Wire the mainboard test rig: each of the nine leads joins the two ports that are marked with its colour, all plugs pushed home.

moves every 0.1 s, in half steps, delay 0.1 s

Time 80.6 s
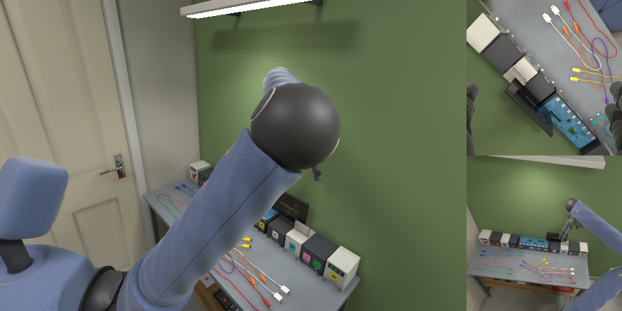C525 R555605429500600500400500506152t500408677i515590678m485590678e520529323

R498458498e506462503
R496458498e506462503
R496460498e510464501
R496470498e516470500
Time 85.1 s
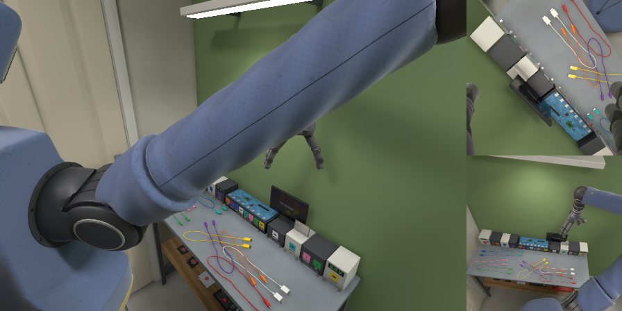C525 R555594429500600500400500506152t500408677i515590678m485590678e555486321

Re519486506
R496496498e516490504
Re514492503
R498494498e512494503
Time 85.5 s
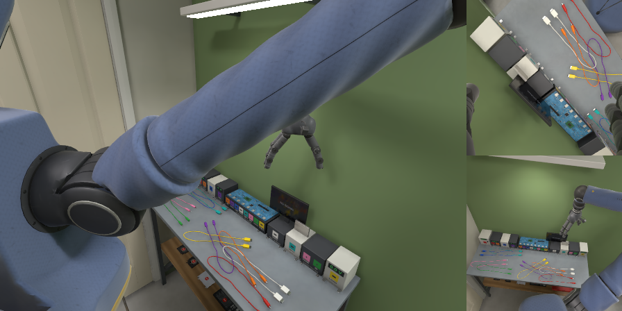C525 R555594429500600500400500506152t500408677i515590678m485590678e558482322

Re512494503
Re512496503
hold
R496496498e508498503
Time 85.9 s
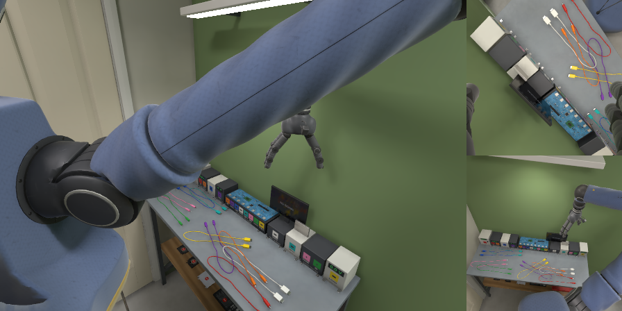C525 R555594429500600500400500506152t500408677i515590678m485590678e560480323

hold
R496494498
hold
hold
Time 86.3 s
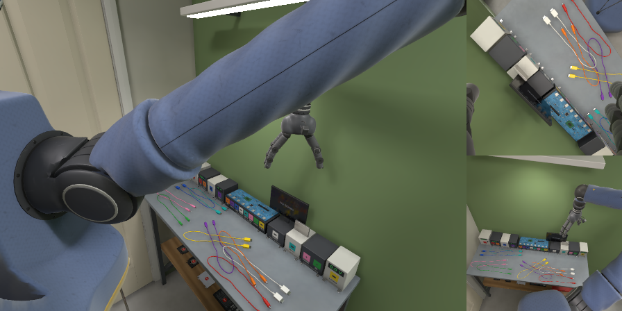C525 R555594429500600500400500506152t500408677i515590678m485590678e561479323

hold
B501501499
B504507494
B510516486
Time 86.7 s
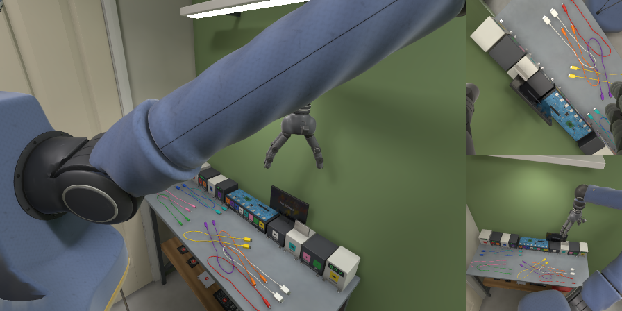C525 R555594429500600500400500506152t500408677i515590678m485590678e561479323

B516526478
B522534471
B527542464
B531548458
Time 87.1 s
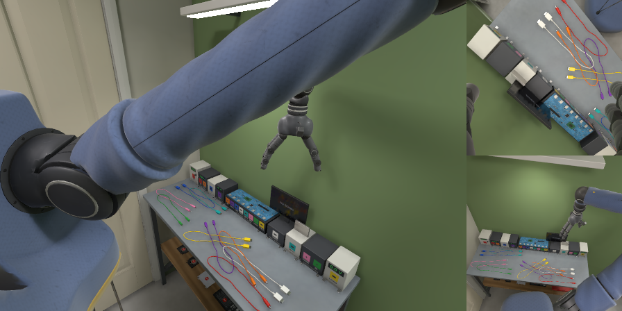C525 R551594425500600500401500514152t500408677i515590678m485590678e550479319

B534552454
B536554452
B536555452
B535554453
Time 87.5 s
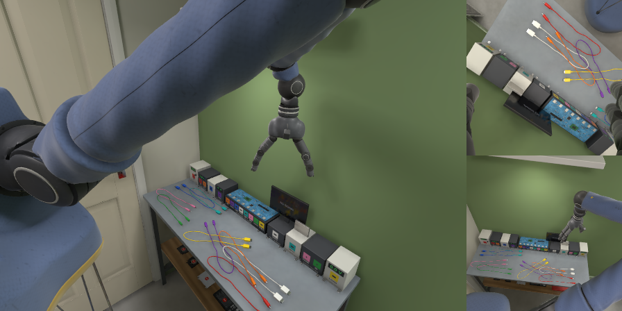C525 R542594418500600500404500527152t500408677i515590678m485590678e528479313

B532550456
B529545461
B525539467
B520531473
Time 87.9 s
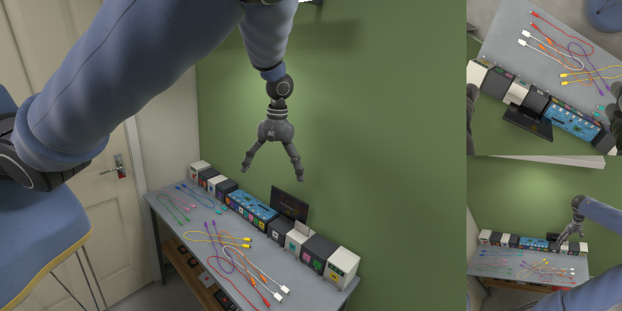C525 R533594412500600500408500539152t500408677i515590678m485590678e505479310

B513522481
B507512490
hold
hold
